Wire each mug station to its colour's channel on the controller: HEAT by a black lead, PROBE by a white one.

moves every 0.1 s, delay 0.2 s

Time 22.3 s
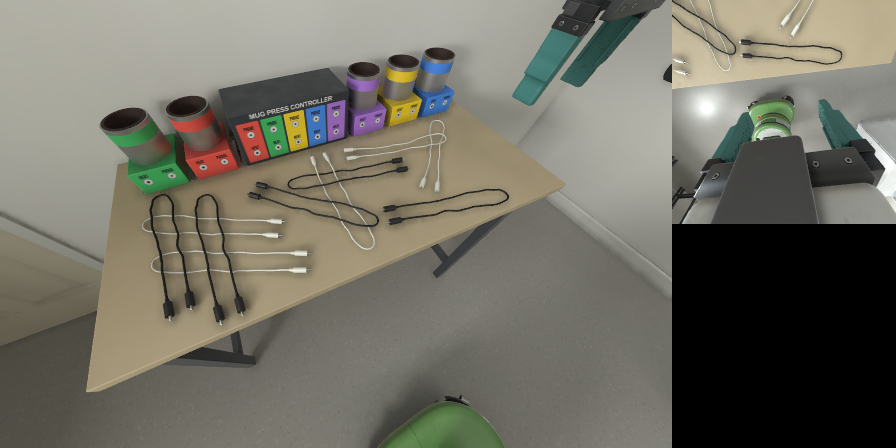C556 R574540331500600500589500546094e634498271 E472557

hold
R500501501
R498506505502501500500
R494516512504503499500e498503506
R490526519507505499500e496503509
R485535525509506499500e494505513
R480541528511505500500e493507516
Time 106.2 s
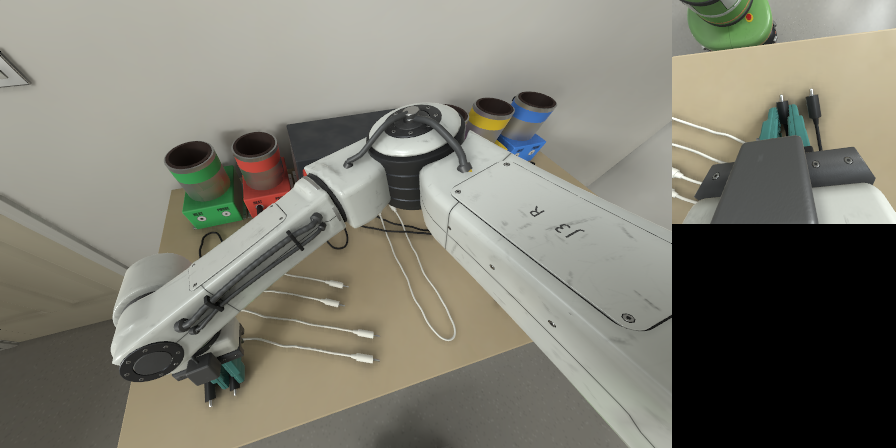C554 R454623253513593464406500466016e523542303 E486554

R493468512500510500500
R488468521500518500500e512481506
R486477526500526500500e515486506
R486487526500531500500e518491506
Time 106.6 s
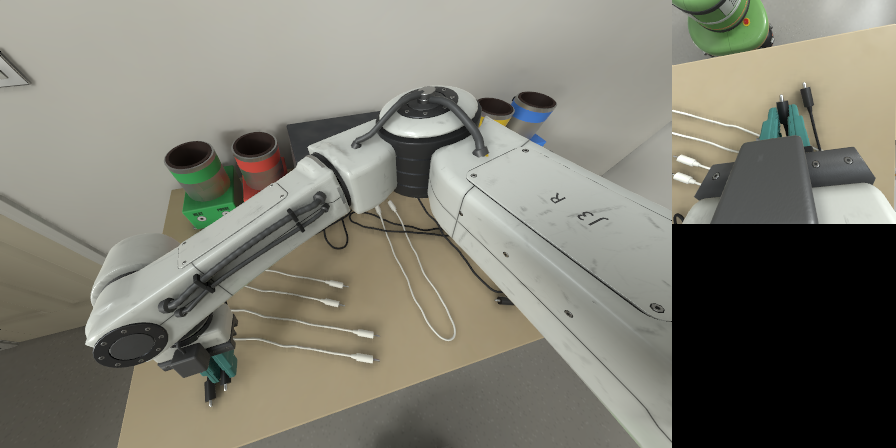C554 R451612258508593463402500479016e526536305 E486554

R487494524500534500500e517496505
R488495522500534500500e519497505
R489497521500534500500e516495504
R489498520500534501500
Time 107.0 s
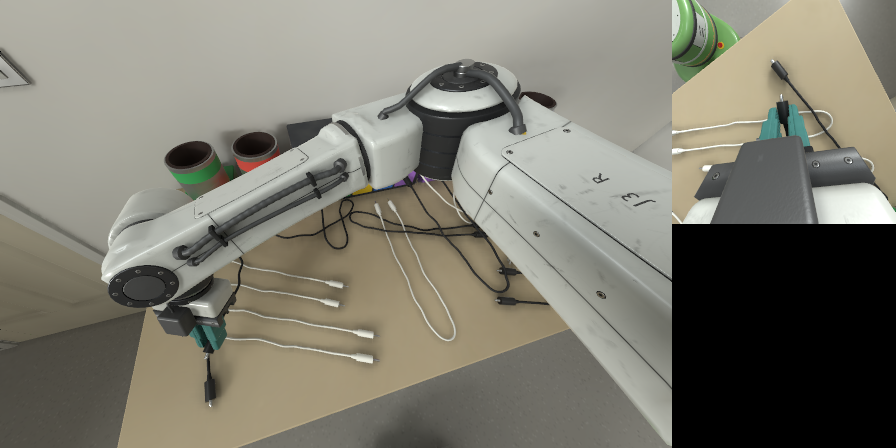C554 R446608268491593463403501526016e533534307 E486554

R489498519501534501500
R489498520500534500500
R489499520500534500500e506499501
R489500520500534500500e505497501
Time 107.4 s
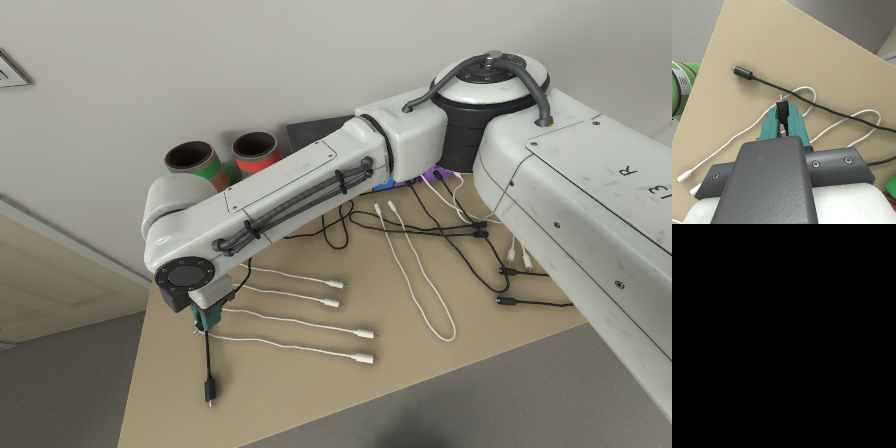C554 R441607277474593472427500568016e539533308 E486554

R489499520500534500500
R489500520500535500500
R489499520500535500500
R489500519501534500500
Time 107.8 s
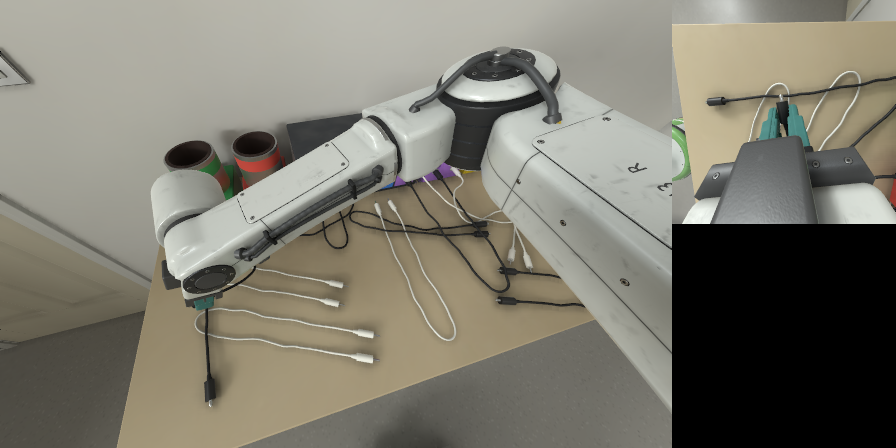C554 R437607285465593488468500595016e540533308 E486554

R489500520501534500500e493508498
R489500520500534501500e488509497
R489500520500535501500e485510496
R489501520500535500500e482509495
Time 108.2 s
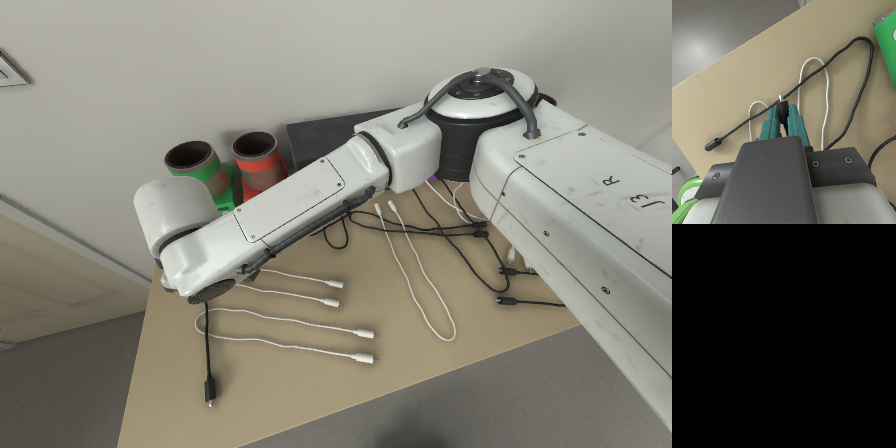C554 R432607294463593506516500599016e537537308 E486554

R489500520500534500500e479508494
R489501520500534500500e478507493
R489502520500534500500e474508491
R489502521501534500500e473506490
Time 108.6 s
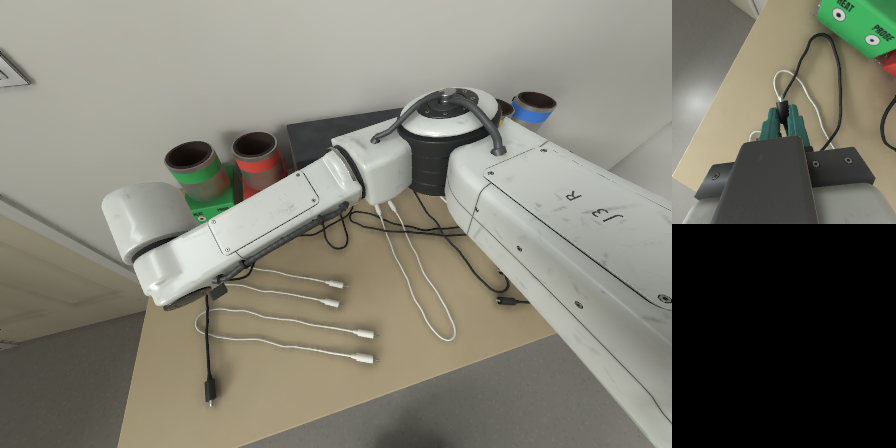C554 R427608302470593523561500579016e528540305 E486554

R487504525501534500500e471505488
R486507530500532500500
R485510536500525500500
R486512538500518500500
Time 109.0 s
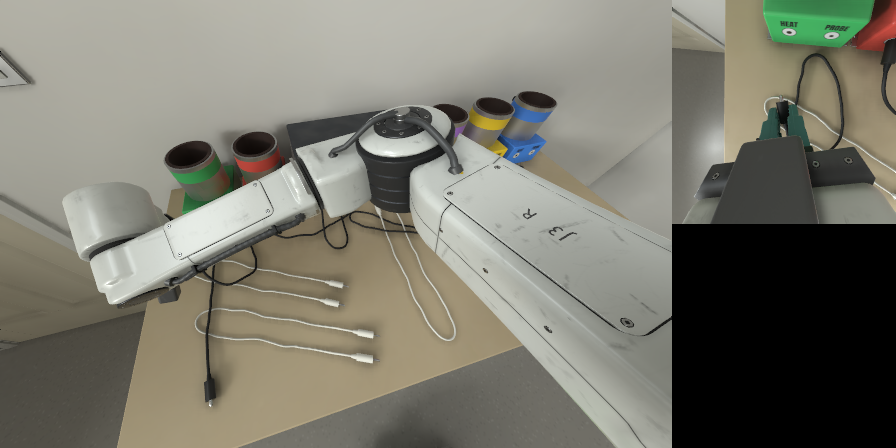C554 R422610313485593534591500541016e516543300 E486554

R489512533501509500500
R492510525501503501500e488504492
R496505514e495500497
hold
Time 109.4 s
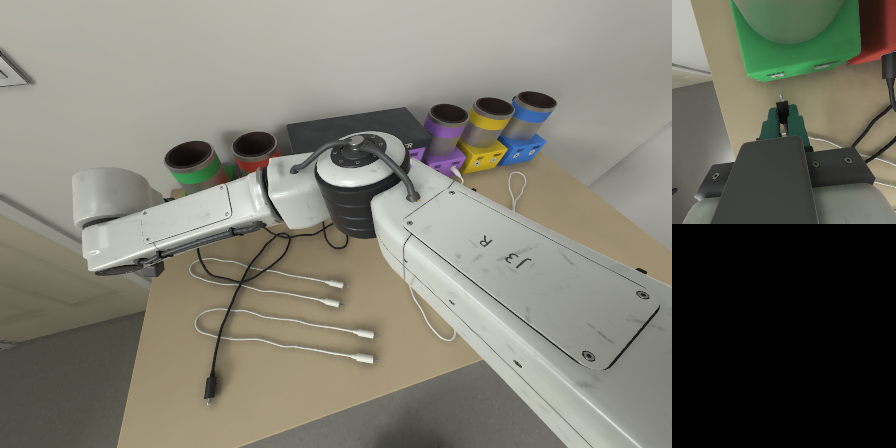C554 R418615326491593536597500525016e507547295 E486554

hold
hold
R500499503
R499499506
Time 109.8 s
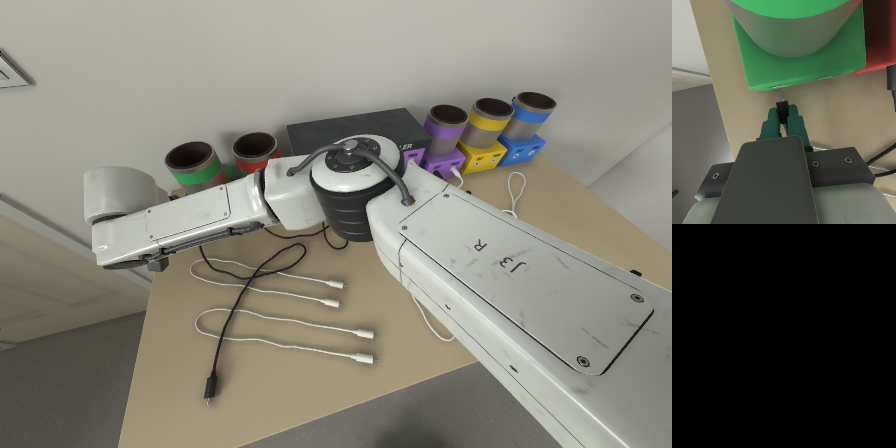C554 R417616327490593537597500525016e507547295 E486554

R499499506
R499500505
R499500505
R498500505
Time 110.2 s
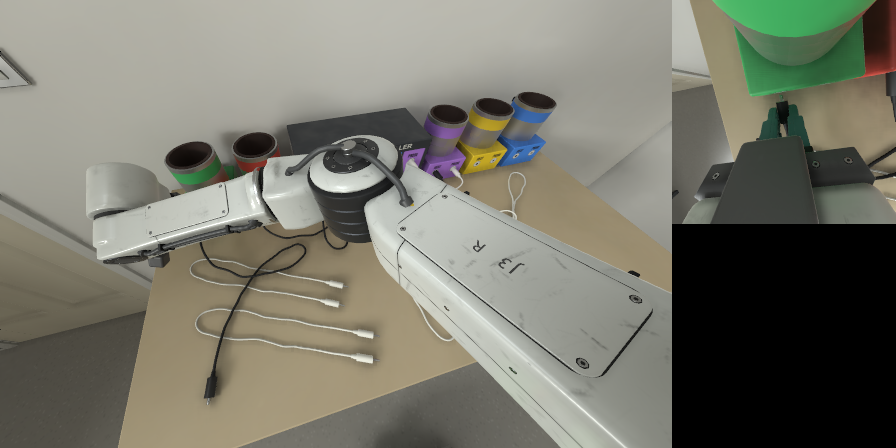C554 R417615330490593537597500525016e506547295 E486554

R498499506
R498499508
R498499509
R497499511
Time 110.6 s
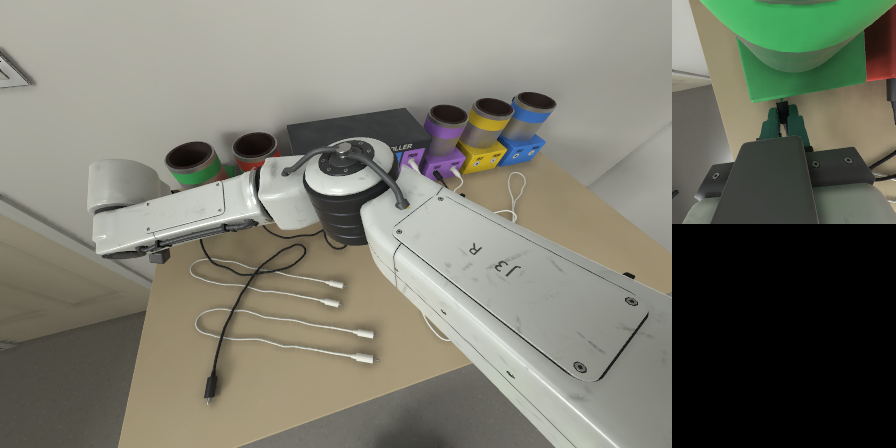C554 R416616331491593536597500525016e505547294 E486554

R497499513
R497499512
hold
hold
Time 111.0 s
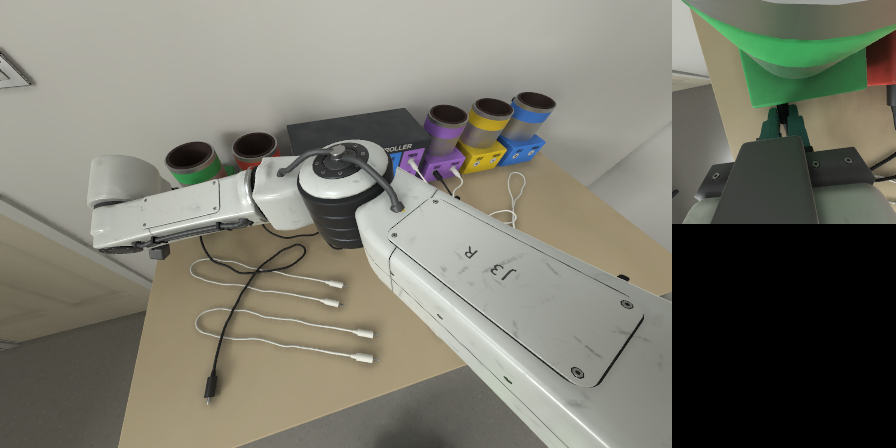C554 R416616333491593535597500525016e503547293 E486554

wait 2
R498499509
R499499506
hold
R499499506502500501500
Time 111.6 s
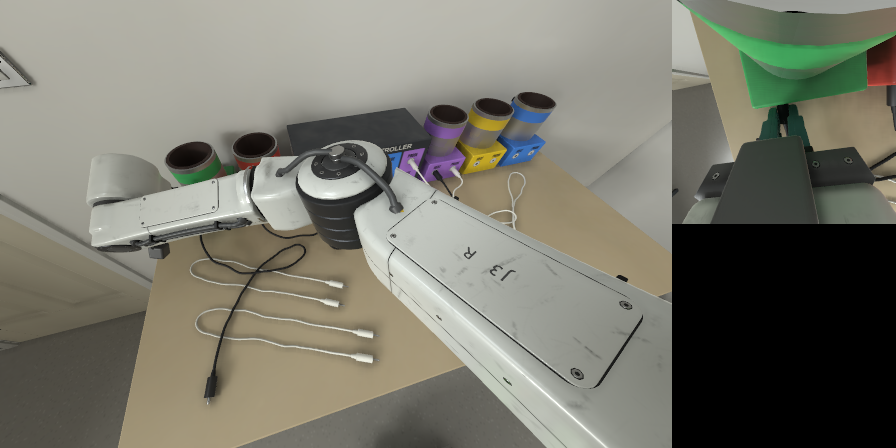C554 R416616333491593535597500526016e504547293 E486554

hold
hold
R500499503
R501499500502500501511
R501499499
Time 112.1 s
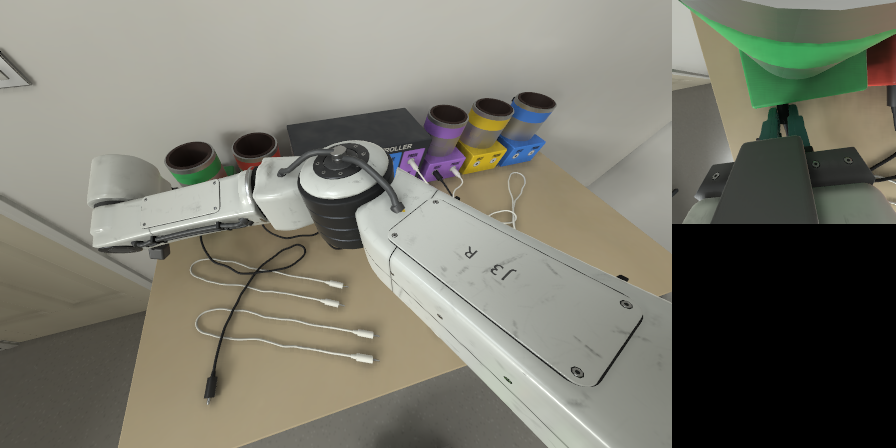C554 R416616332491593535597500526016e504547293 E486554

hold
hold
R500498499
R503489494e505490506
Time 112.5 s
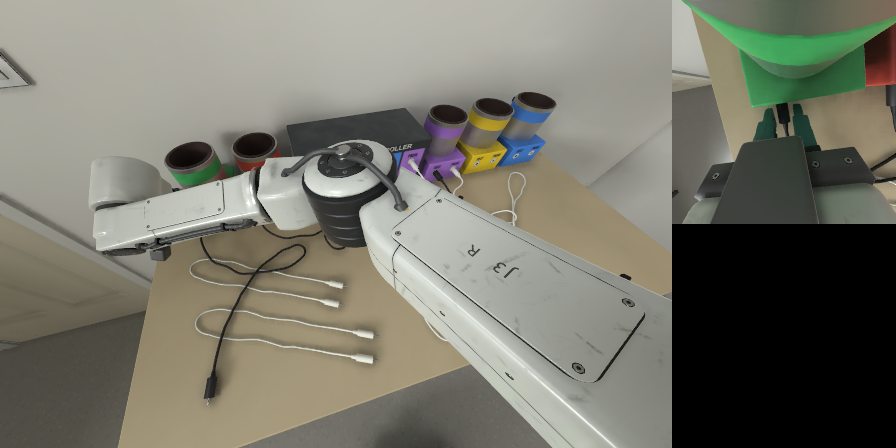C554 R416616332490593536597500526027e505547294 E486554

R508480488500499500500
R520475482500494500500
R530477479500487500496
R535485482501478500500
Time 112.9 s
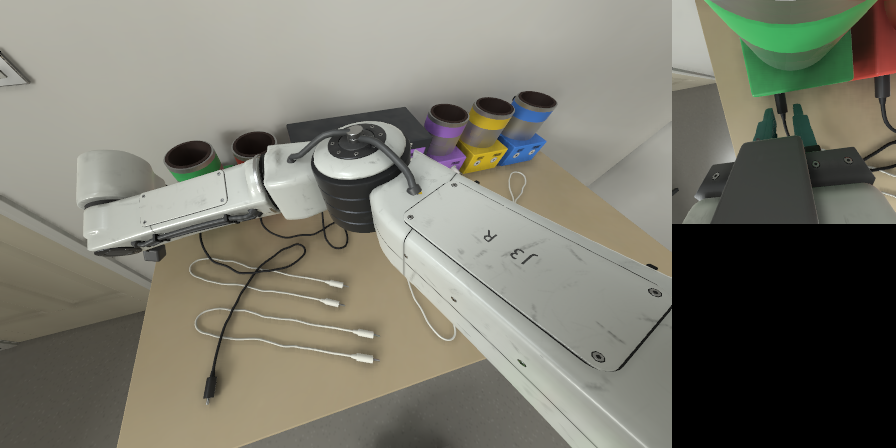C554 R420608328489593536596500529027e511542298 E486554

R533495485500470500500e553493520
R528500489500466500500e548494515
R524500491500465500500e544494511
R521501492500464500500e540495508
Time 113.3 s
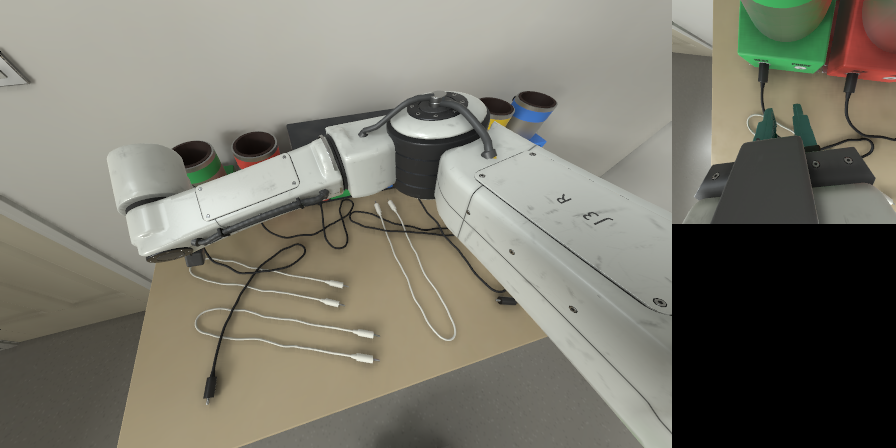C554 R433605321476592530578500563023e533539306 E486554

R520501493500464500500e536493506
R518500493500465501500e532492504
R518499493500465501500
R519500493500465500500
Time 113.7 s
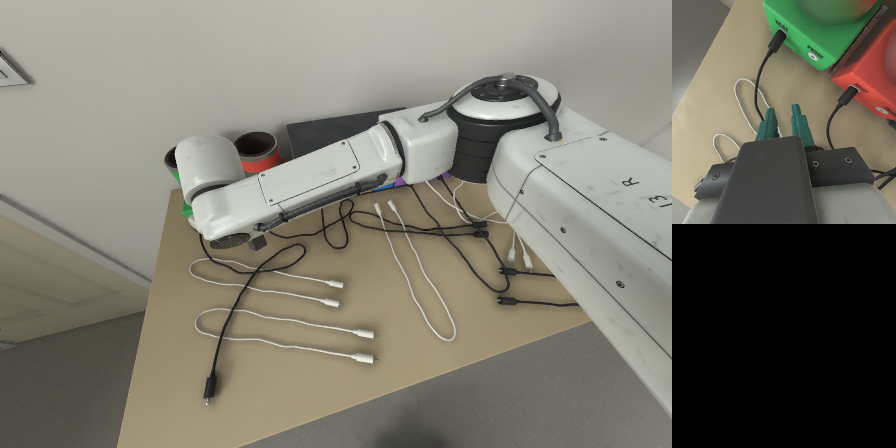C554 R441605318463592515537500593023e548537309 E486554

R518500493500464500500
R518500494500464500500
R518500494500465501500e512496500
R519500493499465501500e508498500
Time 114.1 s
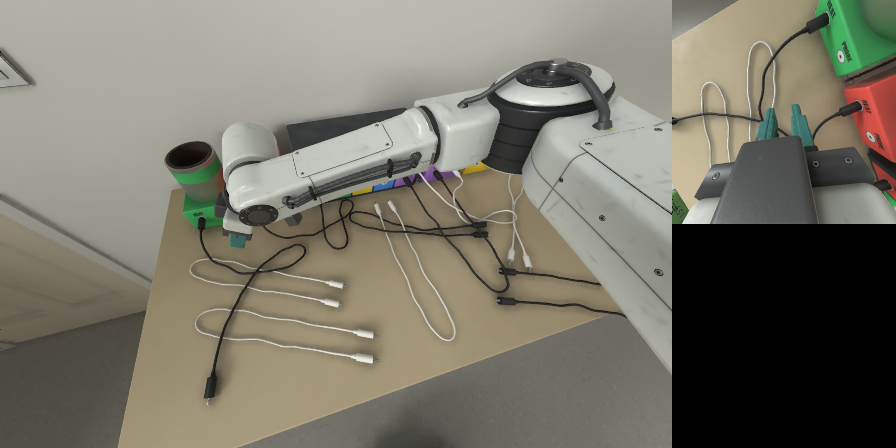C554 R449605315460592495487500599023e556534309 E486554

R518500493499464500500e503500500
R518500493500464500500e499503500
R518499493500464500500
R519499493499464500500
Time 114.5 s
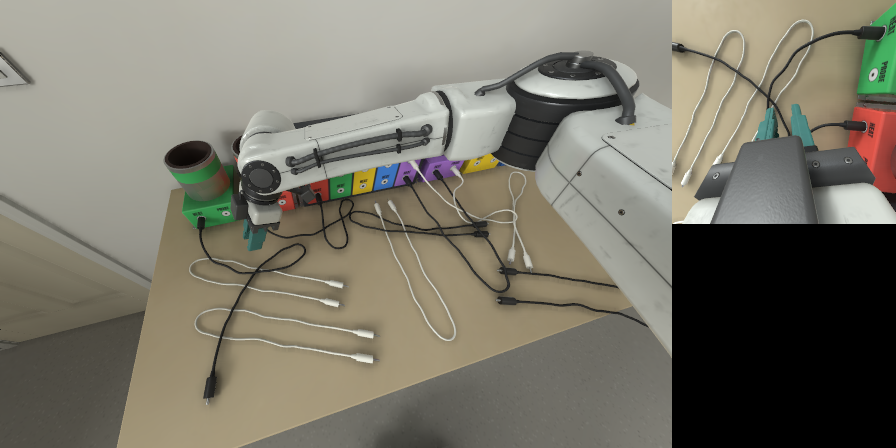C554 R457605312467591476440500580023e559534309 E486554

R518501493499464500500
R518500493499465501500e491502500
R518500493500465500500e489500500
R518500494500464500500e487499500
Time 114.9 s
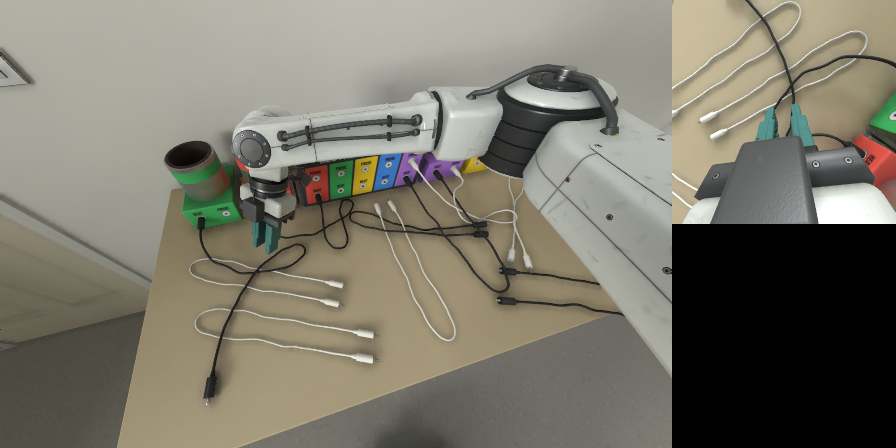C554 R465605309485590460406500535023e556537309 E486554

R518500493499464500500e486500500
R519499493499465500500e488498500
R519500494500465500500e489498500
R518500494500464500500e488497500
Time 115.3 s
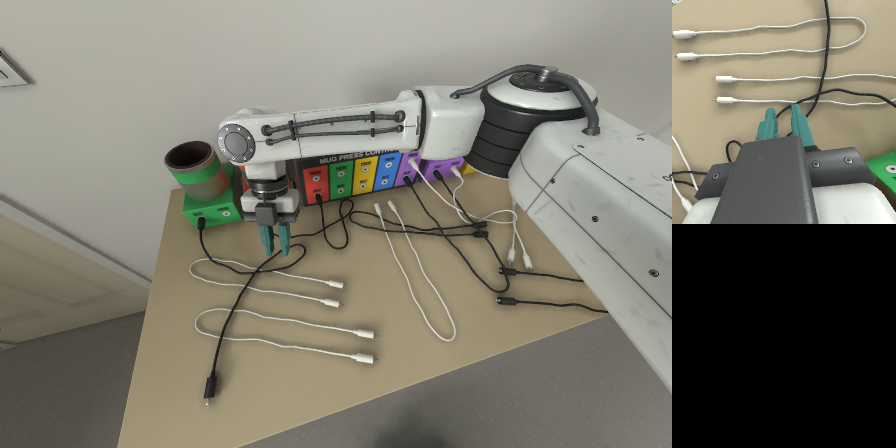C554 R472606306504590457400500491023e551536309 E486554

R518500493499464499500e489496500
R519500493499465499500
R520500492499465499500
R522499492500465500500e501496500
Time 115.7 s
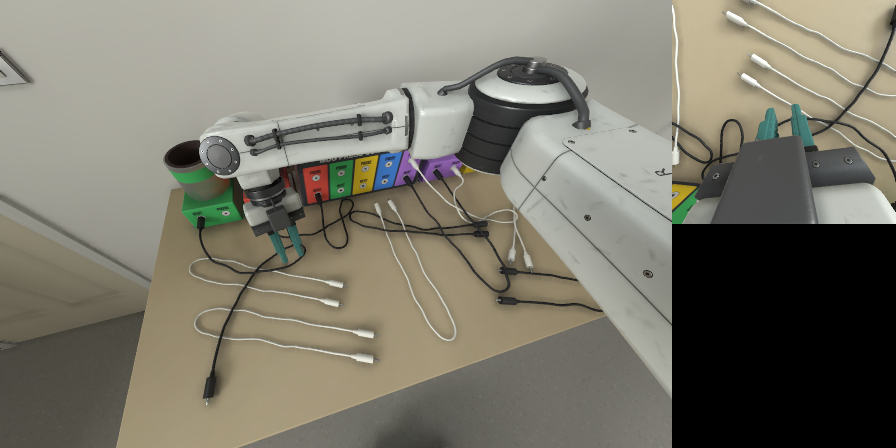C554 R480605303525590464418500443023e548534309 E486554

R524500491500466500500e505495500
R530501489500468499500e513493501
R533504487500471499500e517488502
R529506489500481499500e514482502
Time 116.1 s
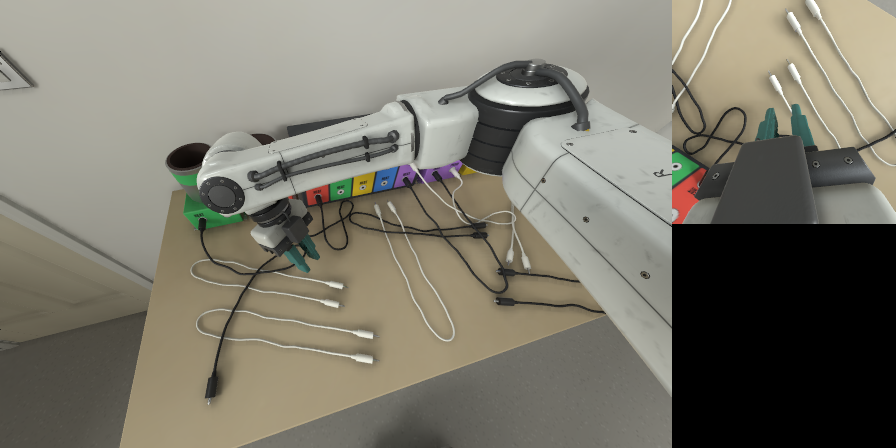C554 R490607300540590480455500411023e550534309 E486554

R521507492499490500500e511487500
R511506496
hold
R500500500
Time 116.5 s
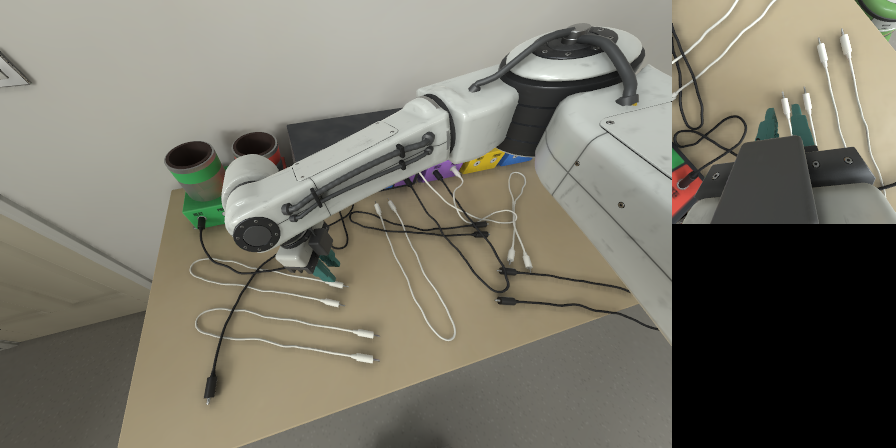C554 R499609296543589487473500404023e555529309 E486554

hold
hold
R501510500501499502500
R501521499502497504500
R501527499502497505500
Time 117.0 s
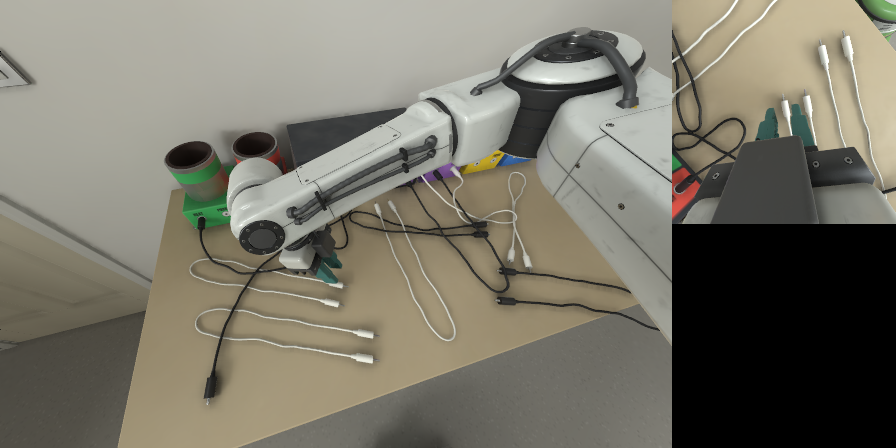C554 R499610296542590488473500404023e556530309 E486554

R501527500501497505500
R501522500
R500515500
R499507500
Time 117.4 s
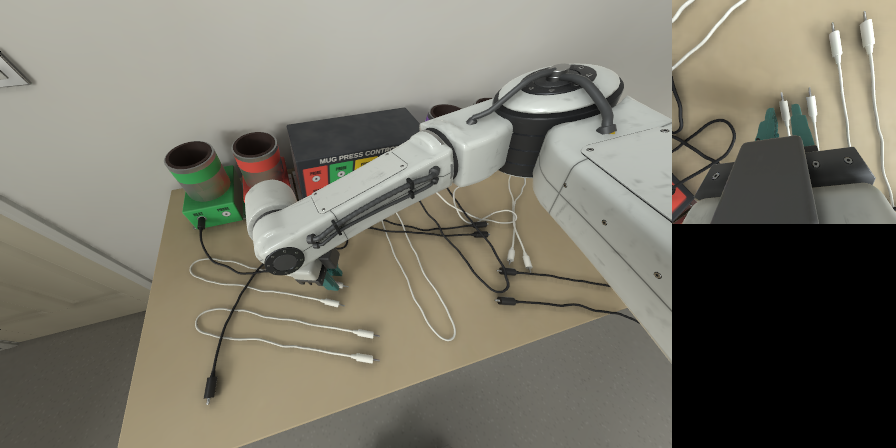C554 R500621296537592491477500403023e558537309 E486554

hold
hold
R501500500500500500478
hold
hold
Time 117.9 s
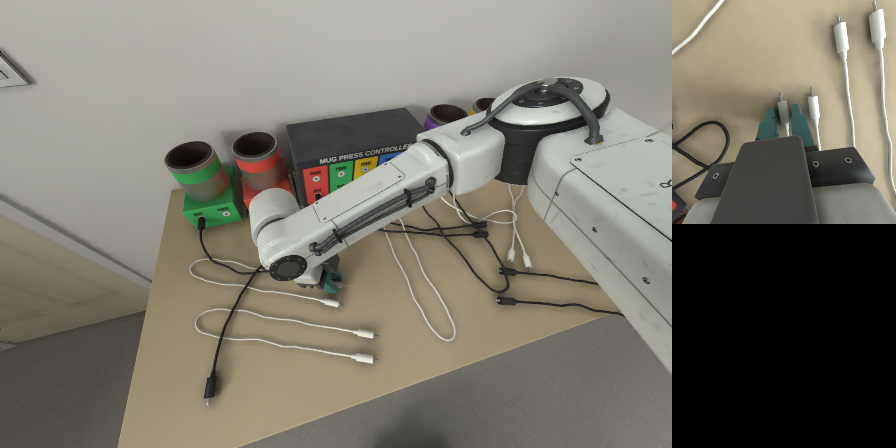C554 R499623296537592491477500403023e558539309 E486554

hold
hold
hold
hold
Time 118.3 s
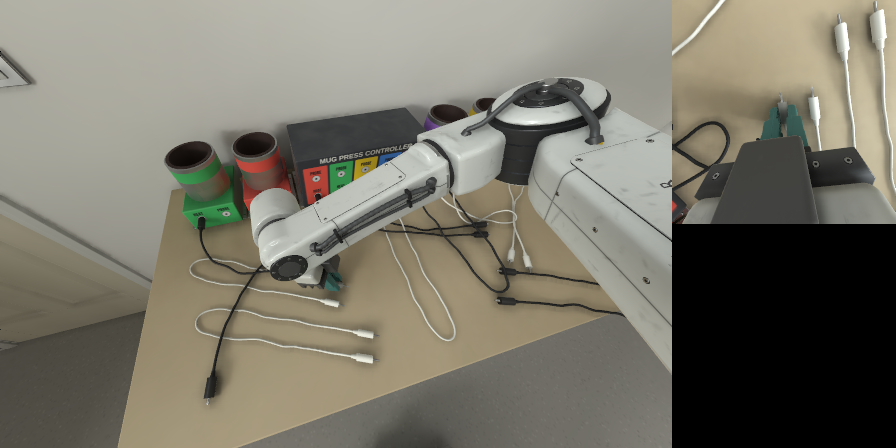C554 R500623296537592491477500403012e558539309 E486554

hold
R498487500e499490501
R495475501500503500500e500482502
R487469504501512501500e497482501
R480470506500523500500e495487501
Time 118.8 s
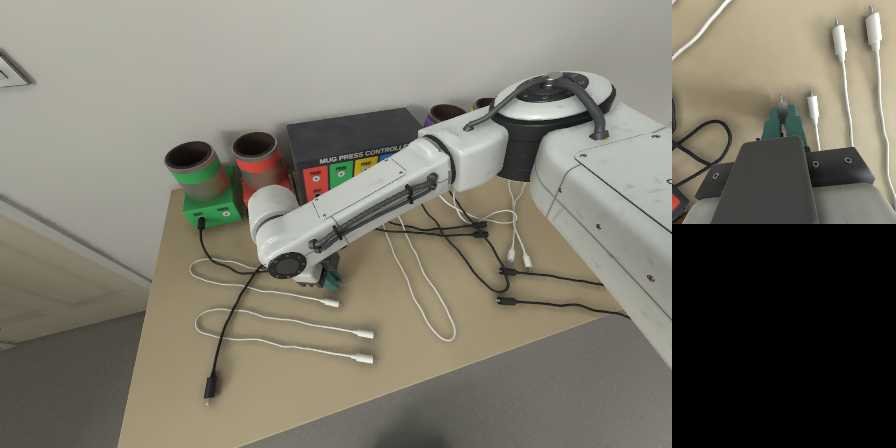C554 R499618296537593491476500403011e558534309 E486554

R476477508500531500500e492493500
R477489507500534500500e494501501
R479493507501535501500e497502500
R481497506500535501500e502504500
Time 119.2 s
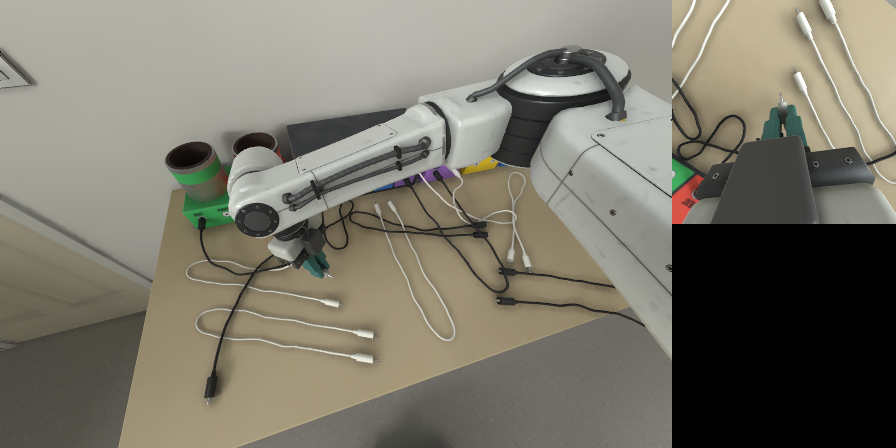C554 R490610299530593478440500420011e555532309 E486554

R483495506500535501500e505501500
R484498505500535500500e506502500
R484498505501536500500e507503499
R484498506501536500500e509502500
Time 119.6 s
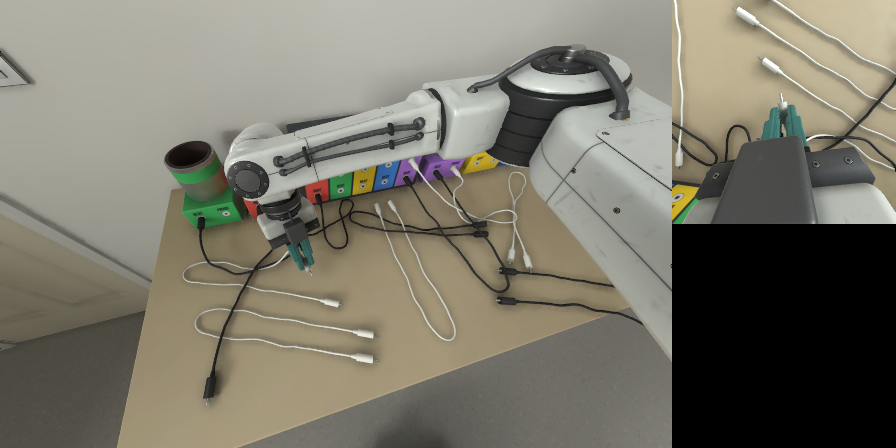C554 R482607302515593466408500460011e556532309 E486554

R484499506501535501500e509501499
R484500505500535501500e510502500
R483497505500536501500e511499499
R484501504500536500500e510502499
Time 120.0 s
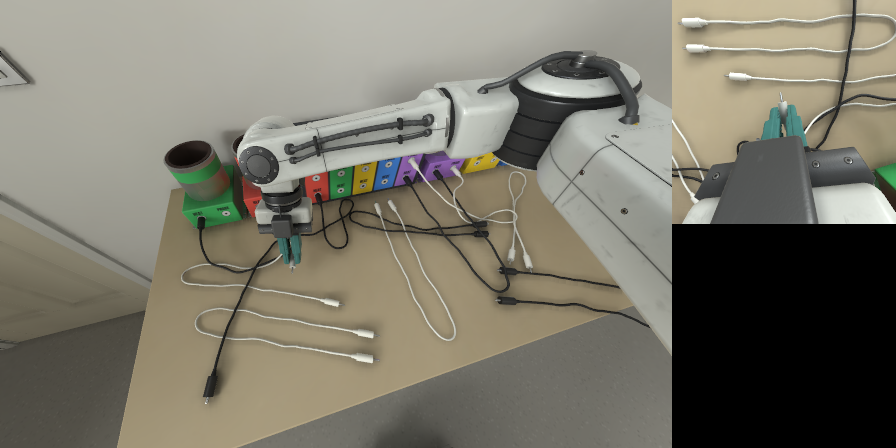C554 R475607305496593464401500510011e560533309 E486554

R483498506501535500500e507497500
R484501506501535500500e506498499
R484499506500536500500e505496500
R484498505500536500500
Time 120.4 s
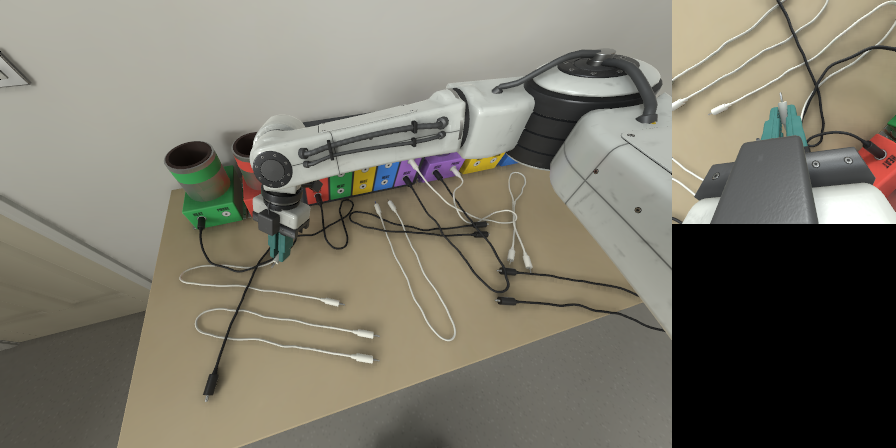C554 R469607307479593471418500558011e564532309 E486554

R484502505500536499500
R483497506500536500500
R484500505500536500500
R484500505500535500500
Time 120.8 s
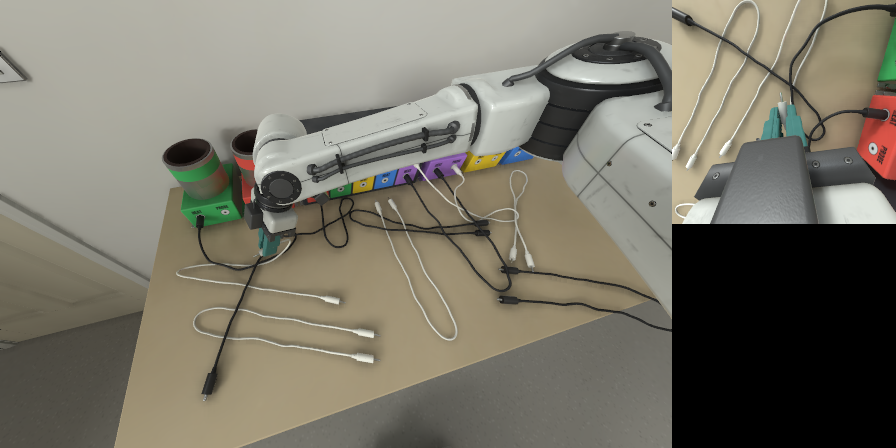C554 R462605309468594485458500591011e564530309 E486554

R483500504500535500500
R483500505500536500500e485505500
R484501506500536500500e483508500
R484500506500536500500e478509500
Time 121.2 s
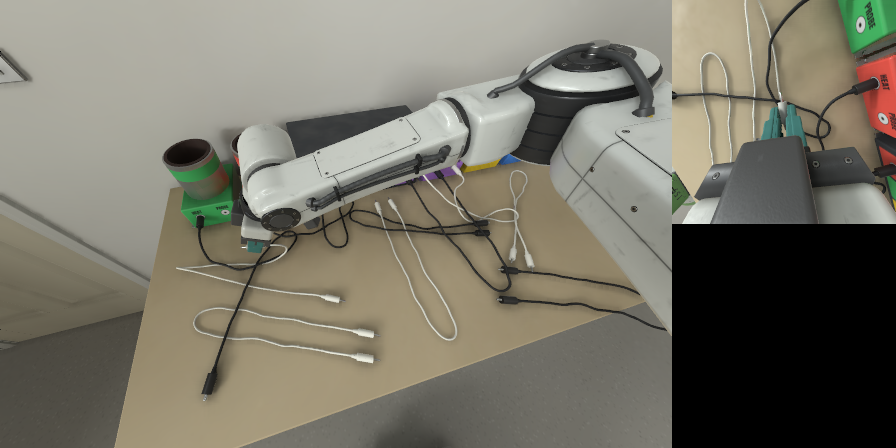C554 R455607311465594502507501600011e560533309 E486554

R484503505500536500500e476513499
R483499506500536500500e471510498
R483500506500536500500e466510497
R482502507500536499500e465508496
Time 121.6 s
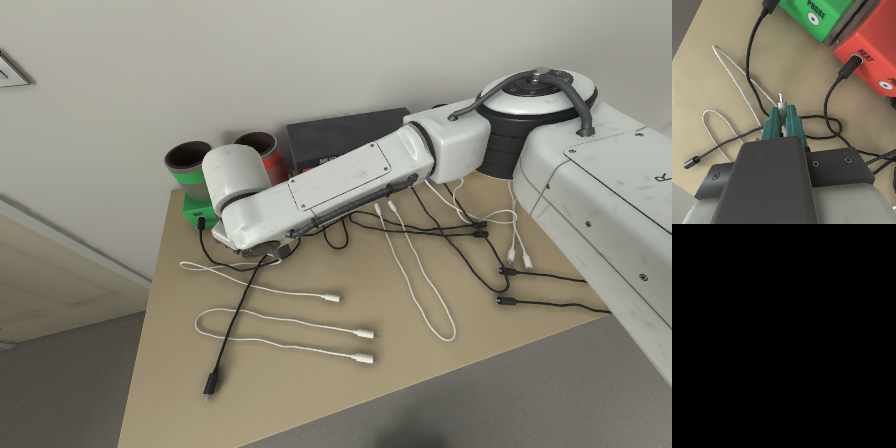C554 R448608314471594519555501583011e550538309 E486554

R479502509500536500500e459510493
R477504513500535500500e458508491
R476509521500529500500
R477513529500522500500
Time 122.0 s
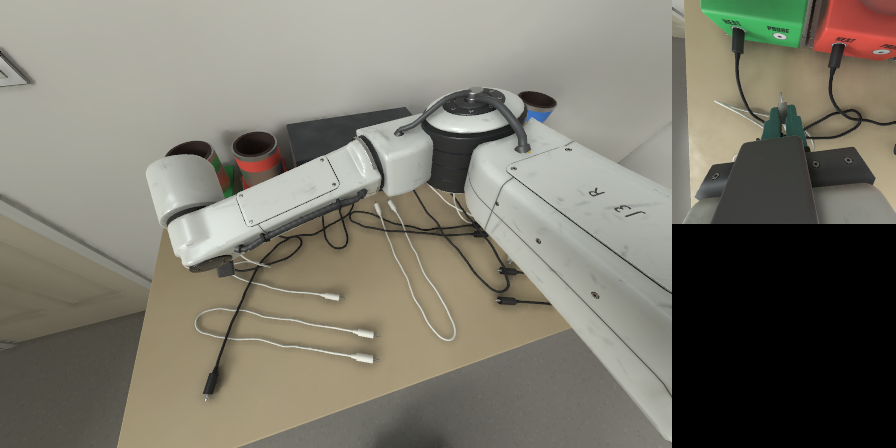C554 R440609318485594530589500545011e533541306 E486554

R483512529500513500500
R490510524
R496505514
R499501505
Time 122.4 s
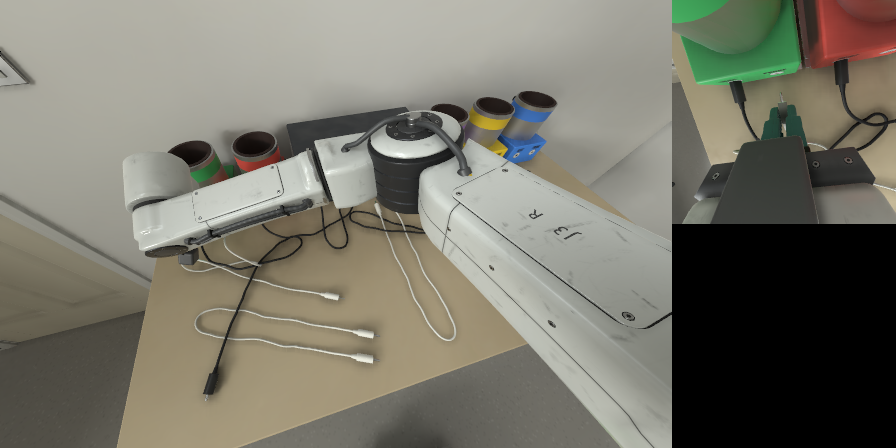C554 R432614329492594532597500525011e522545302 E486554

hold
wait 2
R499500503
R499500506
R499500506e499498499
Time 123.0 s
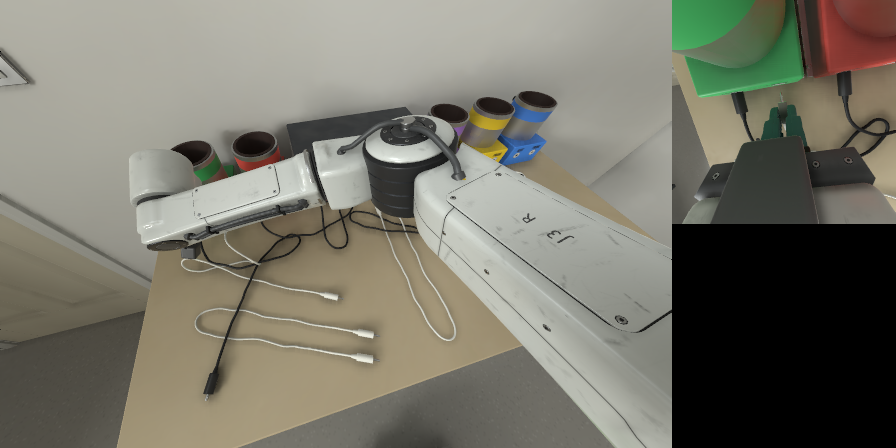C554 R432614331492594532597500525011e521545302 E486554

R499500505e497495500
R498500505e497497499
R498500505
R498499506
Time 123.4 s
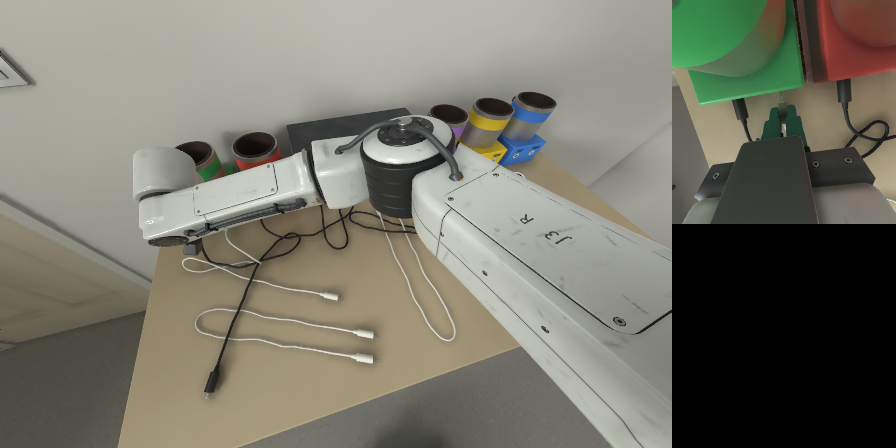C554 R432615333492594532597500525011e520544302 E486554

R498500508
R498499510
R498499510
R497499512
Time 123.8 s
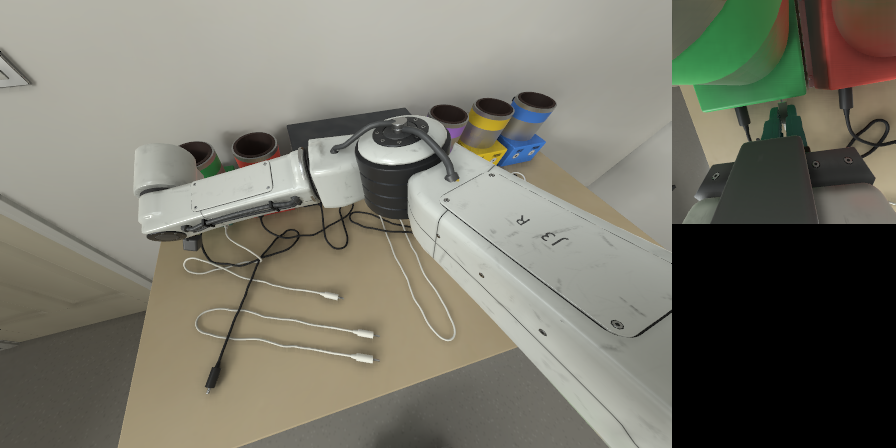C554 R431615335492595532597500525011e519545301 E486554

R497499512
R497499511
hold
hold
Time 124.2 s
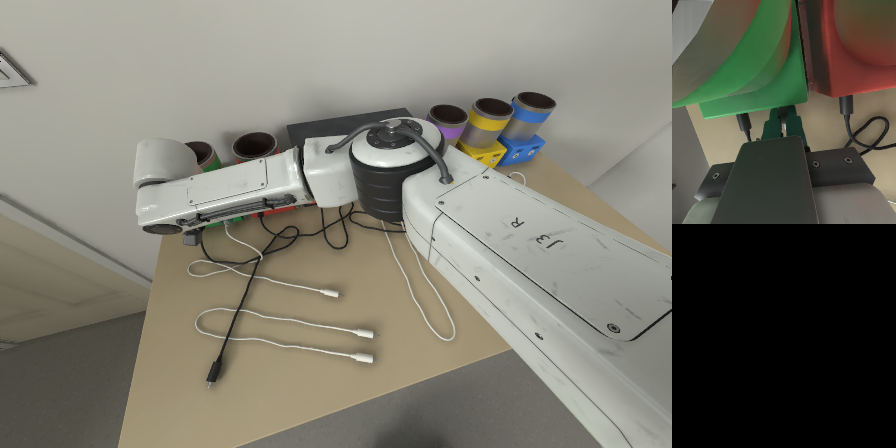C554 R430615337493595530597499526011e517545301 E486554

hold
R498498508
R499498505
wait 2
R500499502
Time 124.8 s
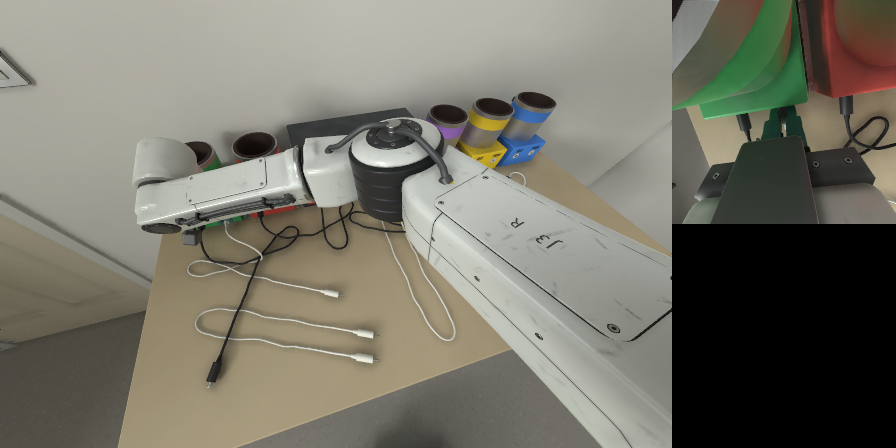C554 R430615337492595530597499526011e518545301 E486554

R500499500502500501512
R501499500502500501500
hold
hold
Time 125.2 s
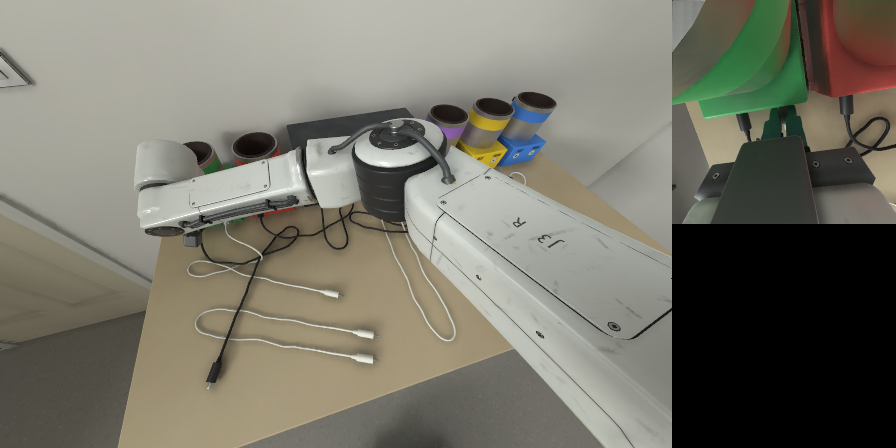C554 R430615336492595532597500526011e519545301 E486554

R500499499
hold
R501498499
R505490495
